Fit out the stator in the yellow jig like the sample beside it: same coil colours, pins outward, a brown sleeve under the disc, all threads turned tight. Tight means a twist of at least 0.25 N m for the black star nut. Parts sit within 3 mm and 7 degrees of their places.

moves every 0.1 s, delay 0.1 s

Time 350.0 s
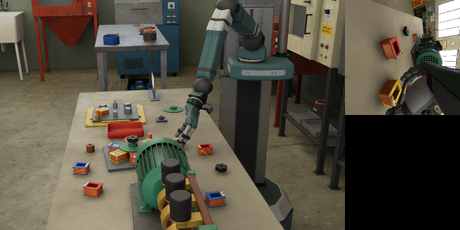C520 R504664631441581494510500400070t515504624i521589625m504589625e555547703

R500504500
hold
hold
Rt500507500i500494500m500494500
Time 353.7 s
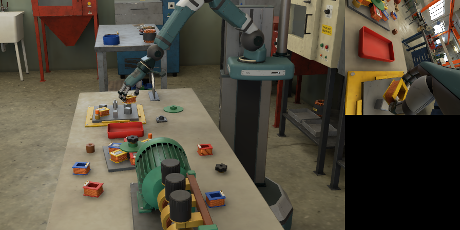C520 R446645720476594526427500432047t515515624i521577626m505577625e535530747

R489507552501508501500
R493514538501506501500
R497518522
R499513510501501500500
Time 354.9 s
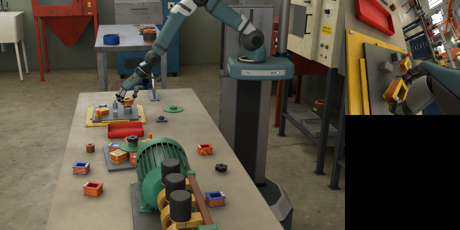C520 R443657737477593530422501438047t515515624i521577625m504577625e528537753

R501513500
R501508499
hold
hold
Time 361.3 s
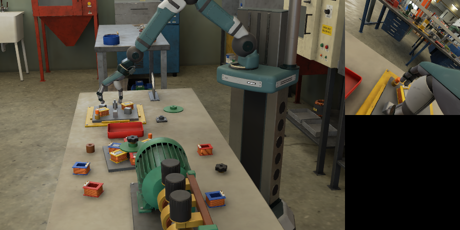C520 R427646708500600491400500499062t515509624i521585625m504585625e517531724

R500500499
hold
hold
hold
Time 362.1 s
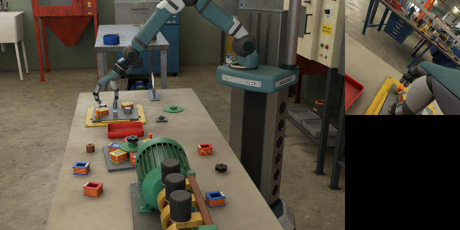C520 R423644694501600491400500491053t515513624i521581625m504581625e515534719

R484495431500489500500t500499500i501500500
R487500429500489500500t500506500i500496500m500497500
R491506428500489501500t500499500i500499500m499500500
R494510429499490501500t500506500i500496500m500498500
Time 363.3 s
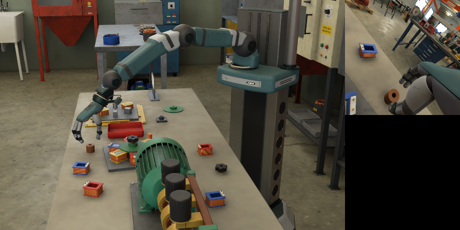C520 R418659624505600493410501456050t515515624i521579625m504579625e509573687

R500500500
hold
R500501500
R501506500
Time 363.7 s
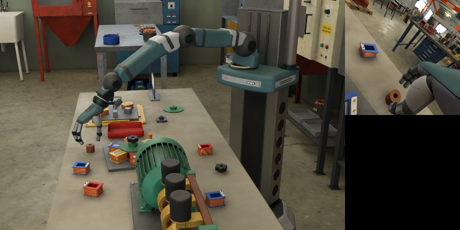C520 R418660623504600492410500456050t515515624i521579625m504579625e509573687

R501512499
R501514499
R500514499
R500509500
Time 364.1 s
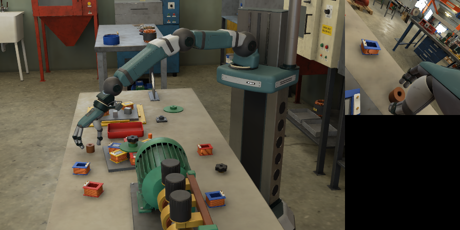C520 R418665623504600492410500456050t515515624i521579625m504579625e508577687

hold
hold
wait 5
Rt500512500i500488500m500488500
hold
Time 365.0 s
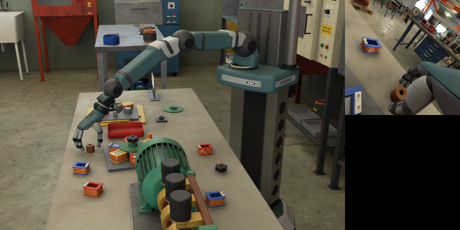C520 R418666623504600492410500456044t515517624i521576626m504576625e508577687

Rt500512500i500488500m500488500
Rt500509500
Rt500499500i500499500m500499500
Rt500505499i500496499m500498499
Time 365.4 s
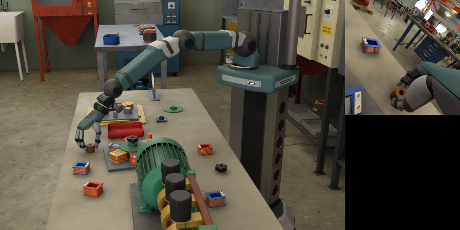C520 R418666623504600492410500456027t515525625i521567626m504567626e508577687

Rt501511497i500493498m500496498
Rt501516495i500490497m500495498
R499492504
R498477510500501500500t501516496i499489497m500493498
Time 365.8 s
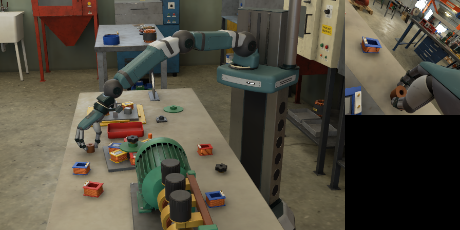C520 R418665624504600492410500456025t515526624i522566625m504566625e508576687

R496469524500503500500
R494471542500506500500
R493476555500508500500
R493479563500509499500
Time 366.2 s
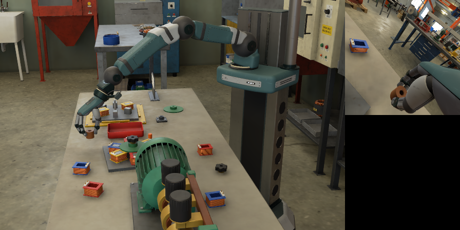C520 R416653640503600491407499464024t515526624i521565625m503566625e509559695

R495481567501509499500
R498483568501510500500
R501484569500510500500
R504484569500510499500
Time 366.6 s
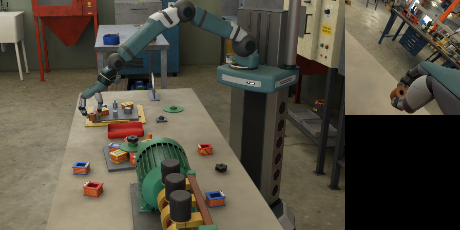C520 R415645668501600491402499478024t515526624i521565625m503566625e511544708

R507485569501510499500
R510487570501510500500
R513489569500511500500
R516491568500511499500
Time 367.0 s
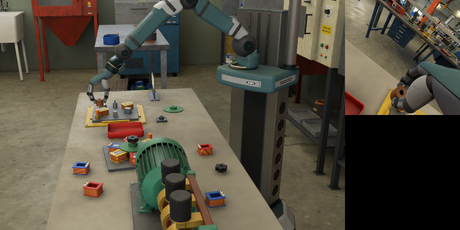C520 R419640697500600491400499493024t515526624i521565625m503566625e516533720

R519494566501511499500
R521497563501510499500
R518504550500509500500
R512515532500506500500
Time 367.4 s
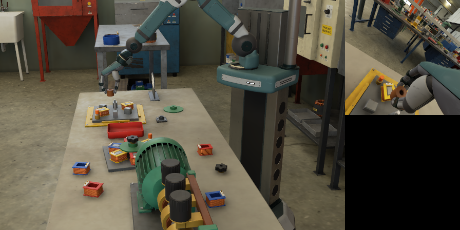C520 R427638722499600491400500509024t515526624i521565625m503566625e521526730

R506517517
R502510508
hold
hold
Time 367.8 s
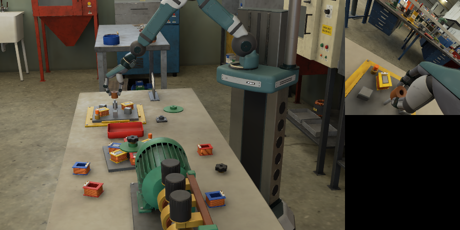C520 R429643726499600491401500511024t515526624i521565625m503566625e520527732

hold
R499506500501499500500
R499512499502498500500
R499518499
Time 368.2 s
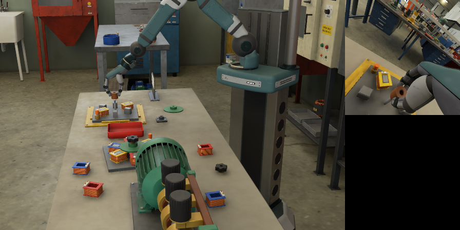C520 R429646726499600493400500509024t515526624i521565625m503566625e518529732

R500520500501499500500
R500525500
R500528500
R500524500
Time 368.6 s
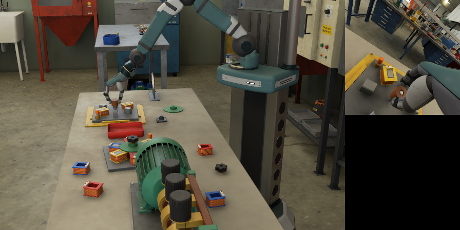C520 R429656726499600493400500508024t515526624i521565625m503566625e513535732

R500517500
R501509500
hold
hold
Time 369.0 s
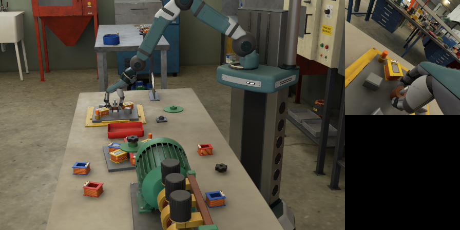C520 R429661726499600493400500508024t515526624i521565625m503566625e511538732

R500500500
Rt501513497i499492498m501495498
Rt500504499i500497499m500498499
Rt500499500i500501500m500501500
Rt500497500i500503500m500503500
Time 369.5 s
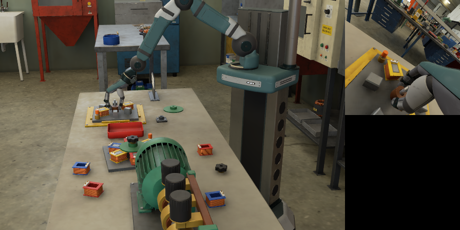C520 R429661726499600493400500508027t515525624i521566625m503566625e511538732

Rt500496500i500505500m500505500
Rt500486500i500516500m500516500
Rt500489500i500513500m500513500
hold
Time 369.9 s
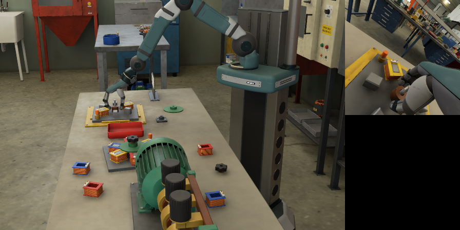C520 R429661726499600493400500508050t515514625i521579626m504579626e511538732

hold
Rm501503500
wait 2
R500497499m500503500
R500486499m500503500
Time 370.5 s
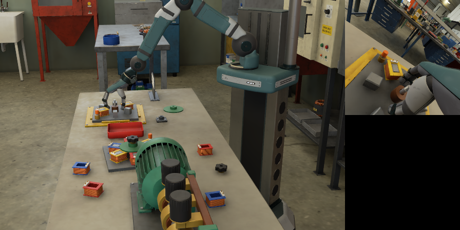C520 R429660726499600493400500508055t515512624i521581625m505581625e511538732

R501474496499501499500
R504471482496502495500m500499500
R507476465494504491500
R511483452492505487500
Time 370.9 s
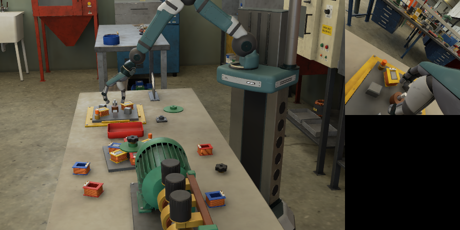C520 R431650718505599488401507511055t515512624i521581625m505582625e516531729

R515489444492507484500
R519492440492509483500
R523494439494510482500
R527496439496510482500
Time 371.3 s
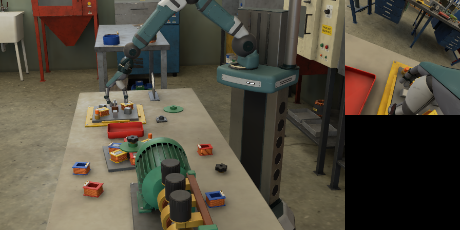C520 R440646694527593475408533521055t515512624i521581625m505581625e518530719

R530497440498510482500
R533497441500511482500
R536498443503512482500
R539499445506512482500
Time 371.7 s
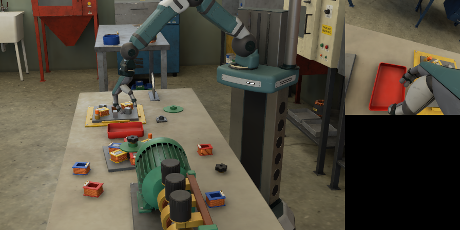C520 R454644668546583469424555535055t515512624i521581625m505581625e520533706

R542500447508513483500
R545501450511513484500
R548502453513513486500
R550503457516513487500
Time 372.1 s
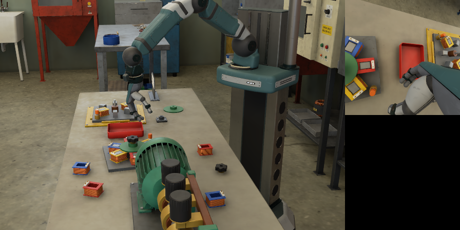C520 R474644646559575470448563557055t515512624i521581625m505581625e523539692

R552504460519513489500
R554505463521512491500
R556507466524511494500
R557508469526511496500
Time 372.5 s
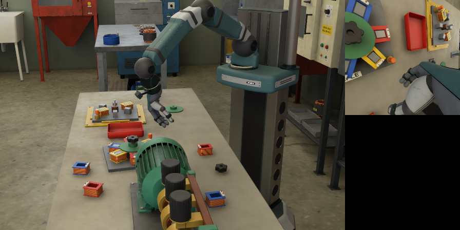C520 R499646630564575482468547583055t515512624i521581625m505581625e529549676

R558510472528510500500
R555514477527508503500
R548517482525506504500
R532521490517503504500
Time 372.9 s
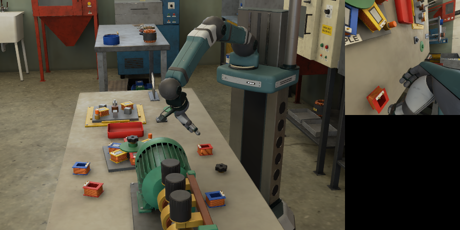C520 R523652620560580506479509597055t515512624i521581625m505581625e540566660

R516523496509501502500
R505515500504501501500
R499506500
hold
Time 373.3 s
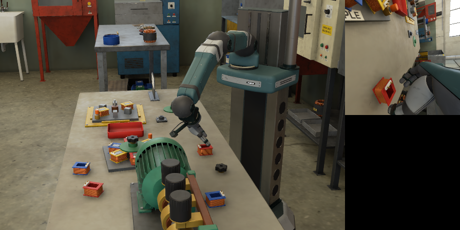C520 R528658619558581512480500598055t515512624i521581625m505581625e542575657

R499500501
hold
hold
R500508500t500497500i500504500m500504500
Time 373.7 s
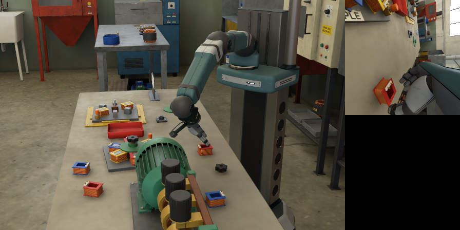C520 R527658619558581512480500598055t515512624i521581625m505581625e542574657

R500516500500499499500
R500520500
R500518501
R500511501
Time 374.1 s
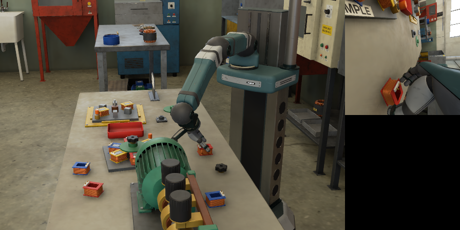C520 R528665619559580512479500598061t515509624i521585625m504585625e541581656

hold
hold
hold
Rt501512500i500488500m500488500
hold
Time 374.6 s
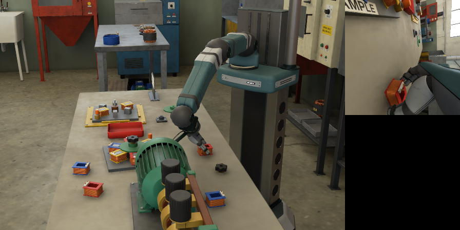C520 R528666619559580512479500598056t515511625i521582626m504582625e541581656

Rt500512500i500488500m500488500
Rt500502500i500499500m499500500
Rt500506499i500497499m500500499
Rt501513497i500494498m500498498
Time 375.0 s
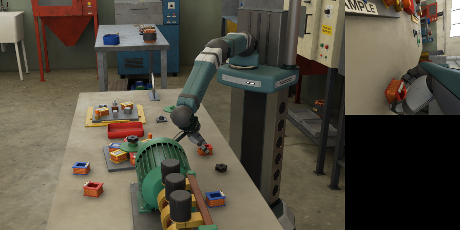C520 R528666619559580512479500598042t515519625i521575625m504575625e541581656

R500500501500502503500t501514497i500492498m500496499
R501499501498506510500t501515497i500489498m500493499
R503498502498511517500
R504498502498516521500
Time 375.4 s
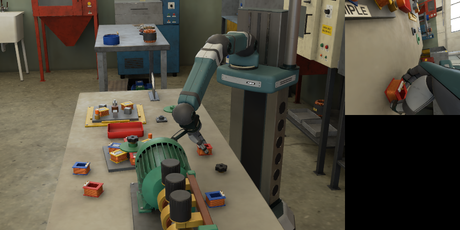C520 R527666619548587506488500599039t515520624i521574625m504574625e543573657

R504498501499518522500
R504498501501518520500
R504499500502516516500
R503500500502513512500
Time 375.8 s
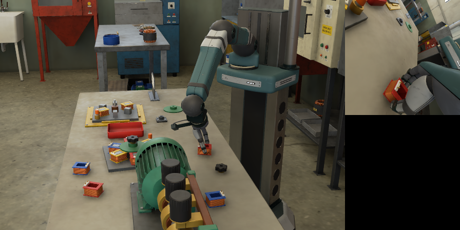C520 R528666620522598497514500599039t515520624i522574625m504574625e546563658

R501492502501509508500
R497478507501505503500
R490470520500505500500
R483473539500507500500
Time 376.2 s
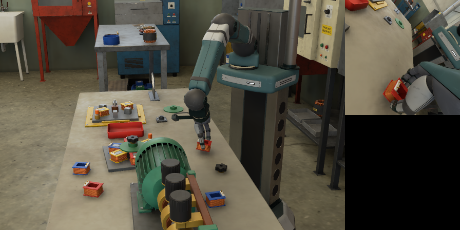C520 R526659623514599496525500597039t515520624i522574625m504574625e546554662

R480480554500510500500
R480485561500512500500
R484489564501513500500
R490494565501513500500
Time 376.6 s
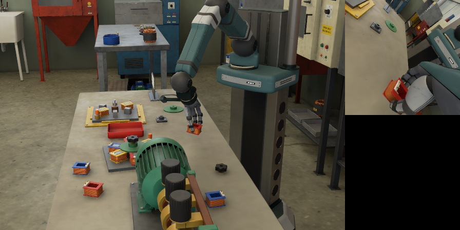C520 R518652648513599493541501591039t515520624i522574625m504574625e539538676

R495500563501513500500
R500507559501512500500
R503510550501511499500
R504511537501508499500
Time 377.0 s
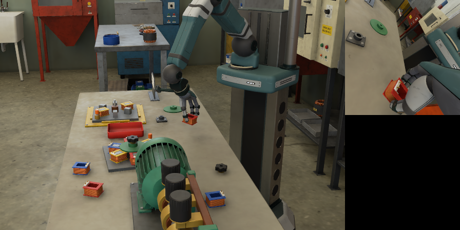C520 R516655674512599491557501582039t515520624i522574625m504574625e534530689

R504508523501505500500
hold
R502500501
hold
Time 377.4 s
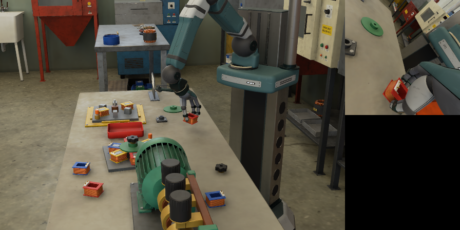C520 R517657680512599491561500579039t515520624i522574625m504574625e533530691

hold
R500499500500500500500
hold
B500500505
R500500500 B500500515
B500500527
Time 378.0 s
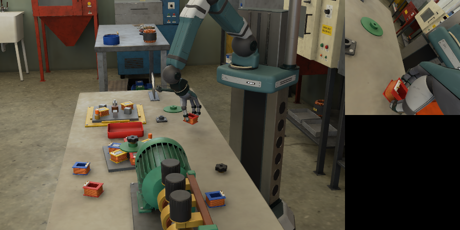C520 R518657679512599491560500580039t515520624i522574625m504574625e534530690

B500500538
R501499499 B500500547
B500500556
B500500563
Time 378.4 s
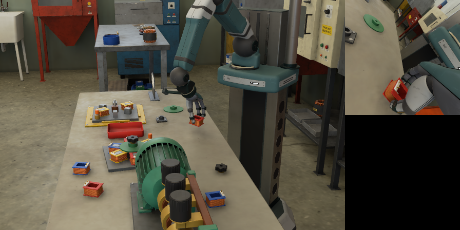C520 R526657671513599493550500587039t515520624i522574625m504574625e541530683

B500500570
B500500575
B500500578
B500500579
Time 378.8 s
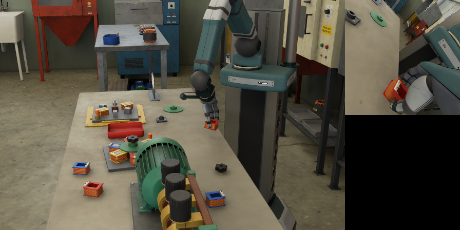C520 R543657659514599496531500595039t515520624i522574625m504574625e556530674

B500500580
B500500579
B500500576
B500500571
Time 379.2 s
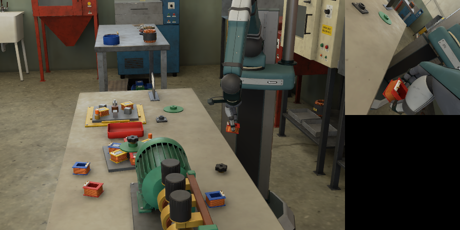C520 R564657650515599499507500600039t515520624i522574625m504574625e573530668

B500500566
B500500559
B500500551
B500500541
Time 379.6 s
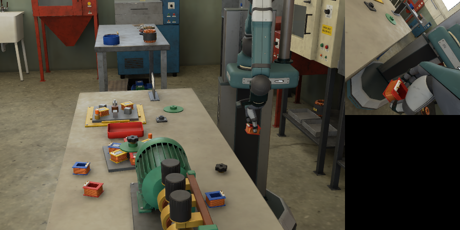C520 R583657647515599502488500599039t515520624i522574625m504574625e587530666

B500500531
B500500520
R499499500 B500500509
B504500496
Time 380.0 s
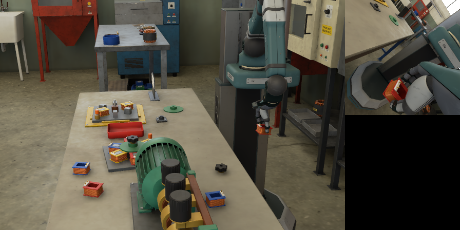C520 R591657647514599503480500598039t515520624i522574625m504574625e592530666

R499500500 B513500481
B524499466
R499500498 B535499452
R498500499 B543498442
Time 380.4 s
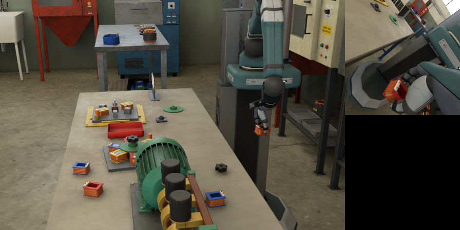C520 R584657640515599502487500599039t515520624i522574625m504574625e586530657

B549497433
B552496428
B553496428
R499499500 B551497431
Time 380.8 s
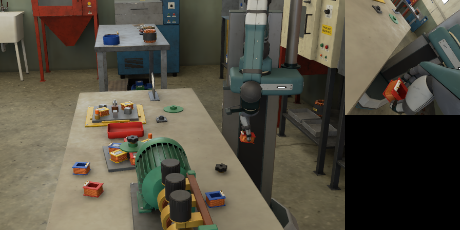C520 R564657622515599499507500600039t515520624i522574625m504574625e568530638

B547497436
B541497443
B534498454
R501499501t502515497i498490498m501493498 B524499470
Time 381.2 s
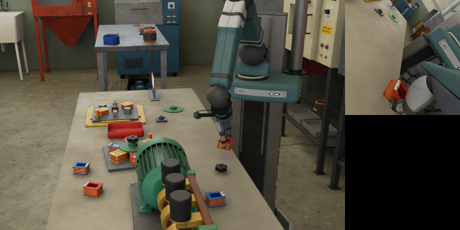C520 R542657610515599496526500597039t515520624i522574625m504574625e550530625

B513499484
R502499500
hold
hold
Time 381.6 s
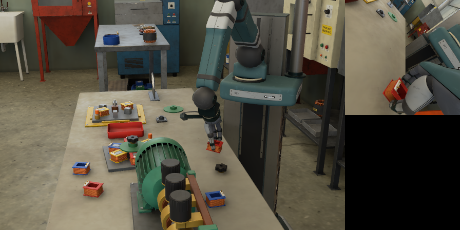C520 R537657607514599496530500595039t517520624i520574625m505574625e547530623

hold
R486494497492495496500 B500500500
R470488495484489493500t499515497m500495499
R456484495477483492500
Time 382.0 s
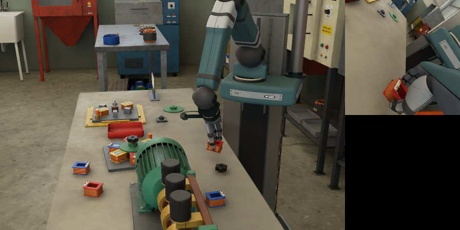C520 R533655606519598489525506597039t517520624i520574625m505574625e545527627

R447482497474478493500
R441482502473475497500
R438483508474473501500
R437485515476472505500
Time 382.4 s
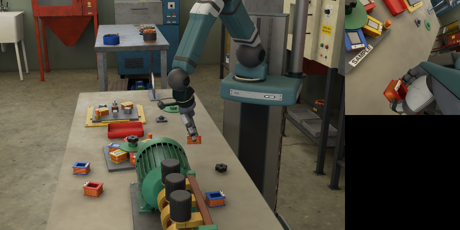C520 R510648605535586462495542591039t515520624i520574625m505574625e537522641

R438487522479472509500
R439489529483472512500
R442491534487472513500
R446494540491473515500
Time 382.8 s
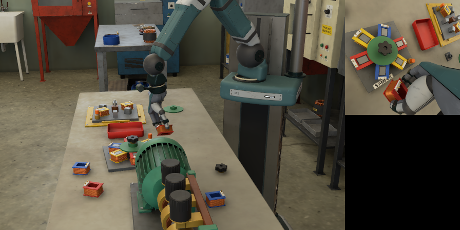C520 R483642616543579456455561565039t515520624i520574625m505574625e531520654

R449496545494474516500
R453497549498476516500
R456499552501477517500
R459500556503478517500
